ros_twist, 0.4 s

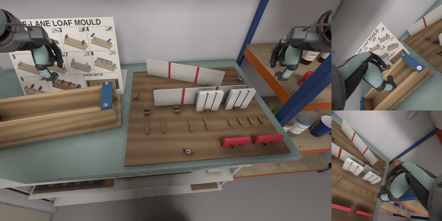R 466 -262 251, 1 0 -100, 99 -17 1, 15, tips 14 20 90, 14 59 91, 5 37 62. L 468 260 251, 0 0 -100, -99 -17 0, 16, tips 14 -19 91, 14 -59 91, 5 -37 62. Base. Head 0 40. Camera 164 0 468, 65 0 -76, 0 -100 0

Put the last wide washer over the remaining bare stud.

right_twist: {linear: {x: 0.002, y: -0.002, z: 0.000}, angular: {x: 0.00, y: 0.00, z: -0.02}}
right_gripper: {position: 0.015}
right_thumb: {thumb_x: 0.000, thumb_y: 0.000, thumb_z: 0.000}
right_index: {index_x: 0.000, index_y: 0.000, index_z: 0.000}
right_middle: {middle_x: 0.000, middle_y: 0.000, middle_z: 0.000}
left_twist: {linear: {x: 0.001, y: -0.002, z: 0.000}, angular: {x: 0.00, y: 0.00, z: 0.00}}
left_gripper: {position: 0.017}
left_thumb: {thumb_x: 0.000, thumb_y: 0.000, thumb_z: 0.000}
left_index: {index_x: 0.000, index_y: 0.000, index_z: 0.000}
left_middle: {middle_x: 0.000, middle_y: 0.000, middle_z: 0.000}
cmd_vel: {linear: {x: 0.013, y: -0.052}, angular: {z: -0.527}}
head: {pan: 0.00, tilt: 0.00}
